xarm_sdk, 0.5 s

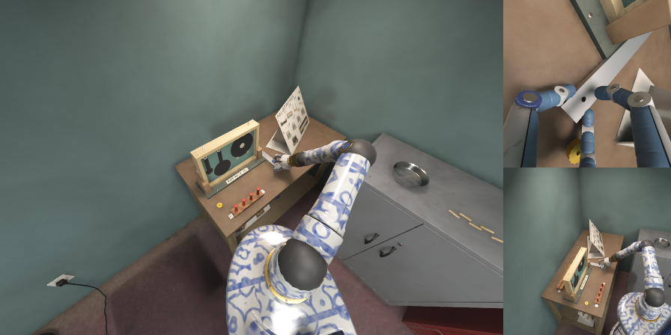R 635 -172 30, 59 26 -77, 71 -63 32, 33, tips 0 -26 146, 18 10 144, -23 15 146. Base. Camera 14 134 834, 61 -14 -78, -22 -97 0
arm.set_servo_cartesian([634.9, -171.5, 29.7, 157.0, -33.7, 61.5])
arm.set_gripper_position(199)
arm.move_thumb(0.0, -26.0, 146.0)
arm.move_index(17.5, 10.2, 144.0)
arm.move_middle(-23.2, 14.9, 146.1)
base.move(0.0, 0.0, 0.0)

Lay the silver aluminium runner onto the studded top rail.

arm.set_servo_cartesian([551.7, -191.0, 31.5, 156.9, -33.8, 56.5])
arm.set_gripper_position(88)
arm.move_thumb(0.0, -17.7, 142.9)
arm.move_index(12.3, 7.0, 141.2)
arm.move_middle(-13.0, 5.8, 141.1)
base.move(0.1, -0.1, 0.0)
